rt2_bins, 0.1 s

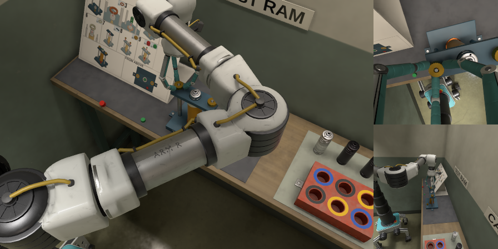R 561 -264 175, 0 0 -100, -86 -51 0, 23, tips 0 -17 199, 16 10 199, -15 9 199. Base. Camera -74 -487 938, 54 17 -82, 29 -96 0

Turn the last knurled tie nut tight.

0 128 127 128 126 128 85 243 128 128 128 128 128 128 128 128 128 128 128 128
